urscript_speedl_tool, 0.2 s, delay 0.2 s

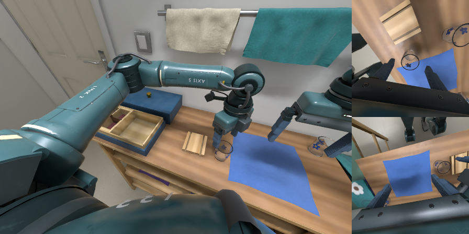R 302 237 168, 1 100 -1, -92 1 38, 106. L 171 326 252, 5 100 -2, 85 -3 52, 80. Base. Head 22 42. Camera 434, 0 67 74, 100 0 0

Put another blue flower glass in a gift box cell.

speedl(in_tool([0.000, 0.000, 0.000, 0.00, 0.00, 0.00]), a=5) # right
rq_move(0) # right
speedl(in_tool([-0.002, 0.001, 0.000, 0.00, 0.00, 0.00]), a=5) # left
rq_move(69) # left
set_base([0.000, 0.000, 0.00])
set_head([0.00, 0.00])
